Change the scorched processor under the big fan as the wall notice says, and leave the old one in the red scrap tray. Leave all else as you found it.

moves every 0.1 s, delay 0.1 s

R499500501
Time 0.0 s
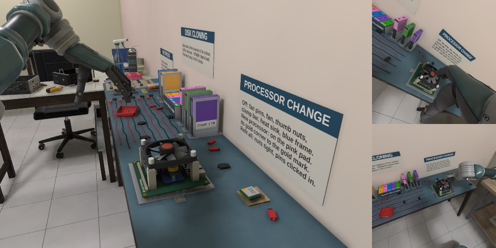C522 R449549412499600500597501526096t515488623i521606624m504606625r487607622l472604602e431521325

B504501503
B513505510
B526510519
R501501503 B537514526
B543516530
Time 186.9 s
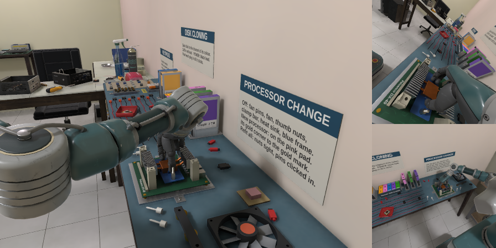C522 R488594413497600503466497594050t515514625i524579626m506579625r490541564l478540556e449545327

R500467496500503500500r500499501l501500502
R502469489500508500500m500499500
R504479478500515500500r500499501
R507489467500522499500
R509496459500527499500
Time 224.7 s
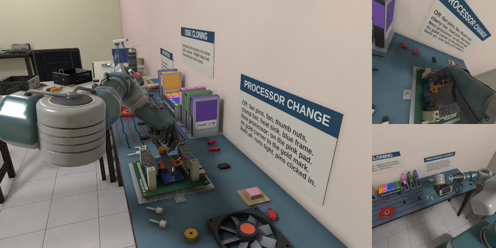C522 R483590427500600500598500483012t523535623i524559624m505565625r490543556l478541551e457540347

Rt492513495i498493497m501487495
R495499496499500501500t494508497i499494498m500488496
Rt493502499i500499499m500492497r500499502l500499501
Rt491489502i500507500m500500498r500499504l501499503
Rt490481503i501513501m501506499r500496507l501498507
Rt489480503i501513501m501506499r500498508l500499505
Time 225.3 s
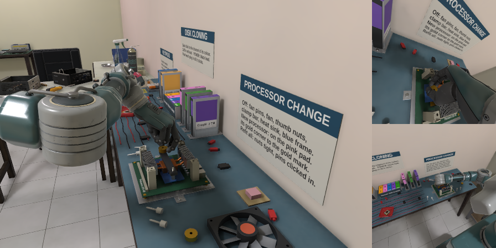C522 R483590427501600501598499481011t526538622i524562624m506566625r490542559l479540553e457540347

Rt487483502i500509501m500506500r500499505
Rt495494500i499503500m500502500r500501503l500500502
Rt499500500i499500500
R499499502t502502500r500500501
R498494501l501500501
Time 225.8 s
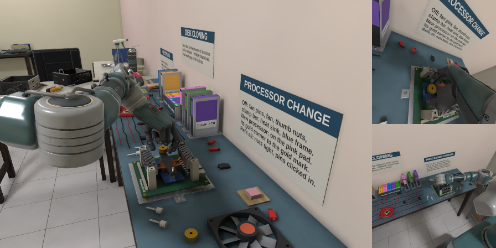C522 R483590425500600500598500481036t514521624i524572625m506572625r490541566l478539558e456540347

R499487500
R500479497500498500500
R501475491500495500500
R504481479500488500500
R508489466500481500500
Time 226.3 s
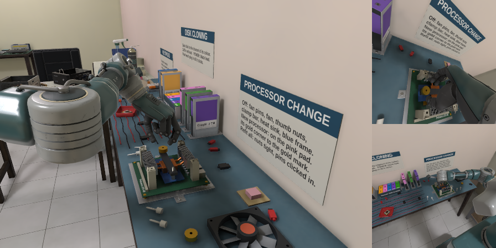C522 R483582423500600500599500486035t515522624i524572625m506572625r490540566l479539559e456537345

R511497454500475500500e475494435
R513499448500472500500e467494432
R514499445500470500500e460496434
R513500445500469500500e457496441
R514500445500469500500
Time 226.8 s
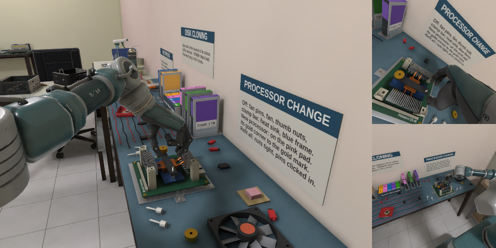C522 R490581398499600500595501532035t515522624i524572625m506572625r490540566l479539559e443534314

R513503446500469500500
R514507448500470499500
R513514449500470499500
R513518451500471499500
R512520454500472499500
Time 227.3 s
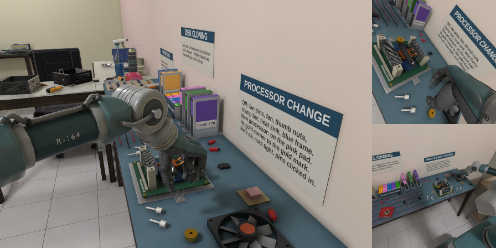C522 R498585371499600500565501576035t515522624i524572625m506572625r490540566l479539559e426533295

R509518462499475499500
R506516471499480500500
R503513483500487500500
R501511492500494500500
hold
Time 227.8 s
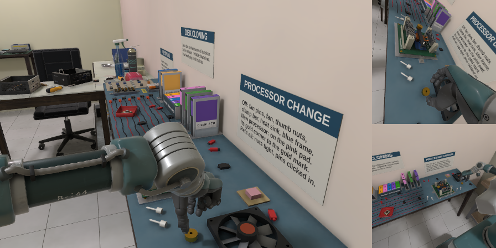C522 R503594355499600500536500593035t515522624i524572625m506572625r490540566l479539559e425535295

R498502501
hold
hold
R499503500
R499508501
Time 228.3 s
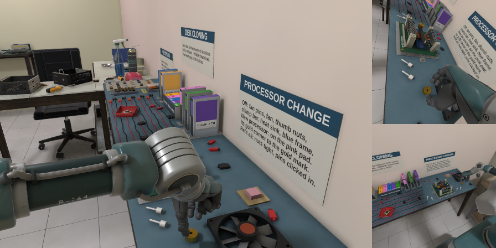C522 R503595355499600500536500593035t515522624i524572625m506572625r490540566l479539559e425536295

R499514502
R499517502
R499515501
R499510500
R498505500
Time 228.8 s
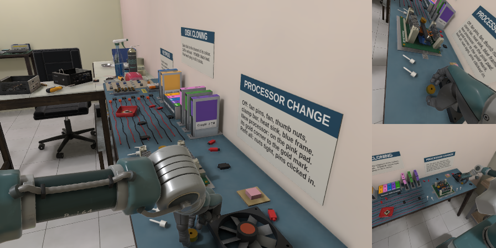C522 R503602355499600500536500593035t515522624i524572625m506572625r490540566l479539559e426537296

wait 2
R499499501
Rt500502500i500497500m500498500
Rt500508500i500495500m500492500
Rt500509500i500495500m500494500
Rt500504500i500495500m500496500
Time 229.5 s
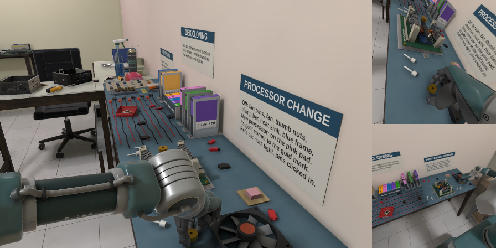C522 R503603355499600500536500593026t515526624i524568625m506567625r490540566l479539559e426538296

Rt500503500i500495500m500496500
Rt500504499i500498499m500498499r500500499
Rt501509498i499497499m500497499r500500497l500500498
Rt501512496i499496498m500497498
Rm500496499r500500497l501500497
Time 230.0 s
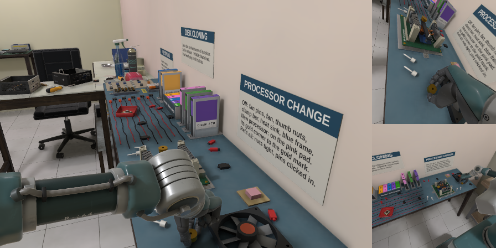C522 R503603355499600500536500593020t515530624i524566625m506564625r490540564l479539558e426538296

R499495500t501511497i499493498m500494498r500500497
R499491500r500500497l501501498
R499484501500499499500t501511497r500500497l500500498
R498480502500498499500t501512497r500500497l500500498
R497476506500493500500t501513497m499494498l500500498e503495502
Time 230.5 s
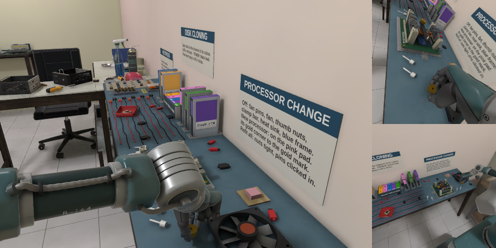C522 R503599355500600500535500594019t515530624i523565625m507564625r490540560l479540554e425537295

R496476511500488500500r500501497l500501498e509494506
R495479521500481500500t501514496i499492498
R493482530499476500500t501515495m500493497l500501499
R491484538499472500500t501516495i499491498m500492497r499501499l500501499
R490484540500470500500
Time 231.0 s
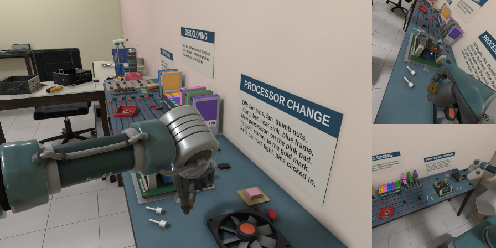C522 R501589365500600500506500600018t515531624i524565625m506564625r490541557l479541552e431535299

R490484540500470501500r499501499l500501499
R490484540500470501500
R490486541500470500500
R490489541500470500500e526498540
R490493540500472500500e524498541
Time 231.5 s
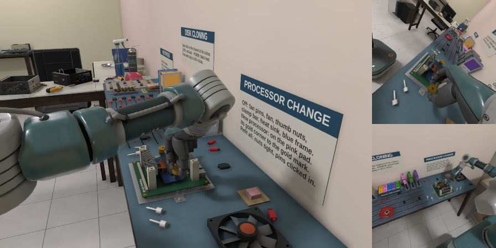C522 R496581385500600500454500589018t515531624i524565625m506563625r490542556l478542551e444536315

R490497538499474500500e521499541
R492505530499480500500e515501533
R494510520500486500500e510505524
R497512509500493500500e504505512
R498511503e501506505
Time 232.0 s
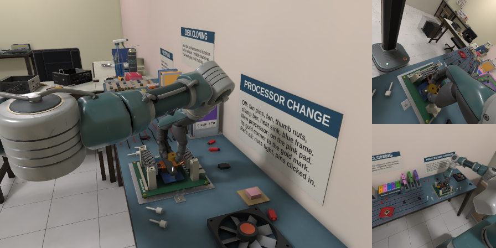C522 R492583400500600499425500566018t515531624i524565625m506563625r490542556l478542551e453536333

R498507501
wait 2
R499499500
hold
R499502500
R499505500501500501500
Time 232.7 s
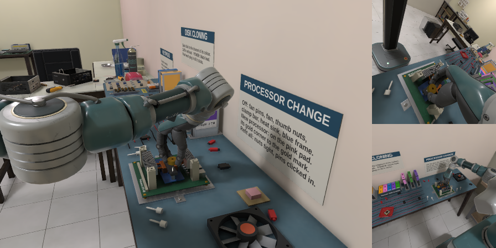C522 R492586401500600499425500566018t515531624i524565625m506563625r490542556l478542551e453538334

R499507501
R499506501500500500500
R499506501
R499506500
hold
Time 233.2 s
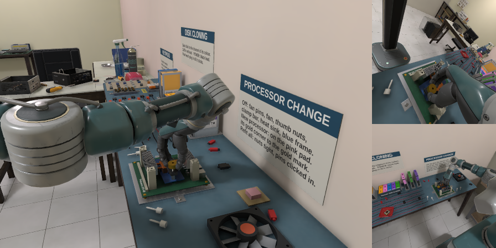C522 R492589401499600500425499566018t515531624i524565625m506563625r490542556l478542551e453539334

hold
R499500500
hold
R499500500500501500500
R499500500500506500500
R499500500500512500500
R499500500500520500500
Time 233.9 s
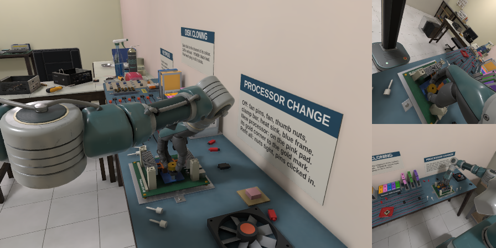C522 R492590401499600500427499568018t515531624i524565625m506564625r490542556l478542551e453540334

R499500500500526500500t503515495i498490497r500501500e490499477
R498500500500529499500
R498500500500528499500
R498499500500518500500
hold
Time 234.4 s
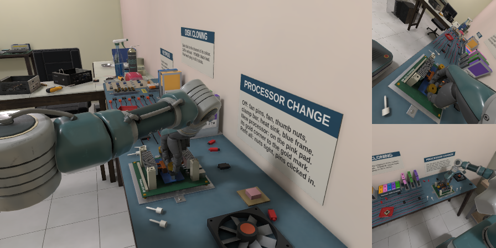C522 R492590400499600500462500592018t515531624i523565625m506563625r490543556l478542551e448539322

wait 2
R499500500t501508498i500495499m500496499
Rt499500500i500499500m500499500
Rt500499500i500501500m500501500
Rt500498500i499502500m500502500
Rt500498500i500502500m500502500
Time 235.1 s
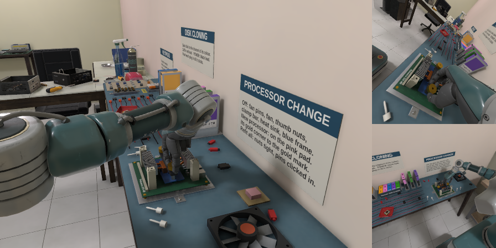C522 R492590400499600500467500594022t515529624i524567626m506565625r490543556l478542551e447539321

Rt500497500i500502500m500502500
Rt500494500i500505500m500506500r500500503l500498503
Rr500499504l500499503
Ri500502500r500498507l501498506
Rm500501500l501500503
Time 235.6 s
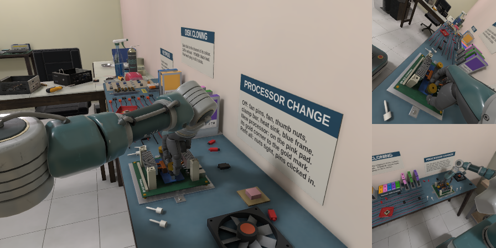C522 R492590400499600500467500594034t515523624i523572626m506571625r490542559l478541554e447539321

R493498504r500501503l500500503
R484498508r500500502l500500502
R481498513t500499500r500500502
R485498516r500499502
R493499518l500500501e505498508
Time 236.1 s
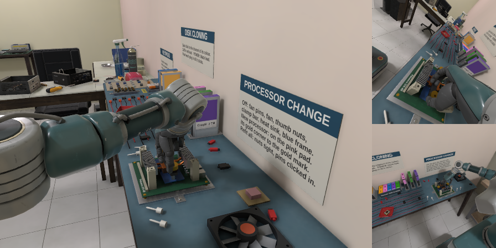C522 R487590403499600500467500594038t515519624i523572626m506572625r490541565l478540558e446539320

R499499519500500499500t499504500
R506499516t497506500
R513499512l501499501
R517499504t491504499
R517500496t491499500
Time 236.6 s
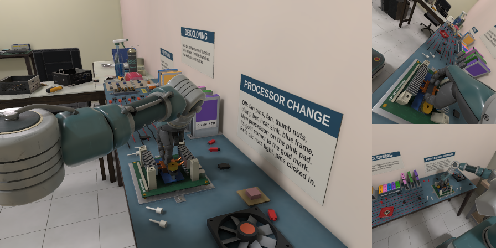C522 R489589411500600500467500594030t519527624i523572626m506572625r490540566l478539559e449539325

R512500489t493496500
R506500485t496494501
R499500484t499493501
R492500486t502494501
R486499491t503496500
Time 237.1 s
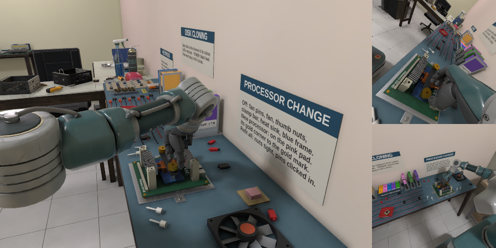C522 R493590405500600500467500594034t509523624i523572626m506572625r490540566l479539560e449539325

R483499497t505497500
R483499505t506500500
R486499511t506503500
R492500515t505506500
R499500518t503508500e507499512
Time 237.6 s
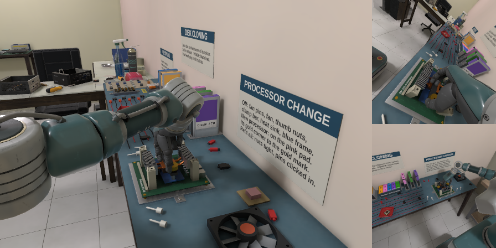C522 R486590405500600500467500594042t516515625i523572626m506572625r490540566l479539560e447540320

R506499516t500509499e508498514
R513499512t497507499
R516500504t493504499
R517500497t492499500
R513500490t493496501
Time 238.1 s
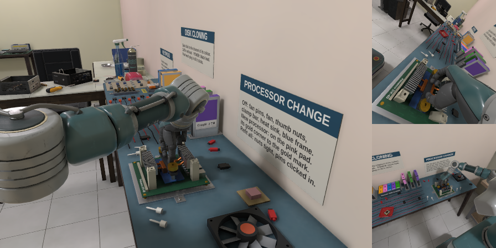C522 R490590411500600500467500594028t518529623i523572626m506572625r490540566l479539560e450539326

R507500485t495493501
R499500483t497492502
R492500485t500491501
R486500490t503492501
R483500496t506496501
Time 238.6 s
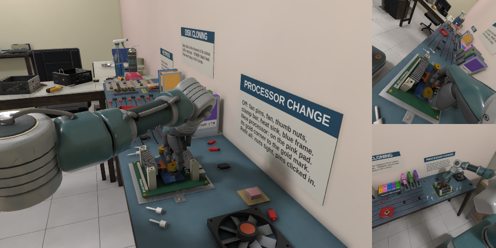C522 R492590404500600500467500594036t508521624i523572626m506572625r490540566l479539560e448539323

R483500504t507499501
R487499511t506502500
R493499515t505505500
R499500517t503507499e506497510
R506500516t500509499e508498514
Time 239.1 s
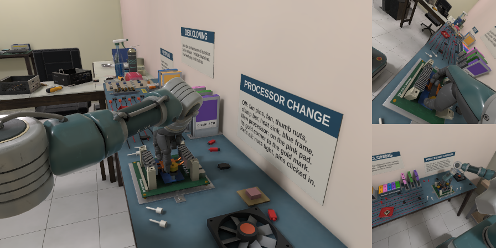C522 R486590407500600500467500594042t519515625i523572626m506572625r490540566l479539560e447540321

R512499511t496508499
R516499505t492507499
R517499497t490502500
R513500489t492497500
R507500484t494495501
